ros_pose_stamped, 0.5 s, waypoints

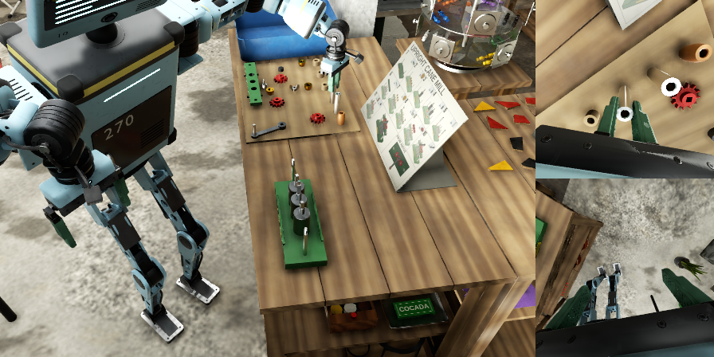R 408 -303 389, 0 0 -100, 0 -100 0, 110. L 281 709 77, 0 0 -100, -2 -100 0, 21. Base. Camera 999 -503 1012, -47 53 -71, 78 63 -4
right_pose: {position: {x: 0.4075, y: -0.3030, z: 0.3895}, orientation: {x: -1.000, y: 0.000, z: 0.000, w: 0.000}}
right_gripper: {position: 0.1100}
left_pose: {position: {x: 0.2808, y: 0.7089, z: 0.0773}, orientation: {x: -1.000, y: 0.012, z: -0.002, w: 0.002}}
left_gripper: {position: 0.0206}
base: {forward: 0.0000, left: 0.0000, turn_left: 0.000}

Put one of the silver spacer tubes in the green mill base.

left_pose: {position: {x: 0.2865, y: 0.6927, z: 0.1441}, orientation: {x: -1.000, y: -0.001, z: -0.003, w: 0.002}}
left_gripper: {position: 0.0000}
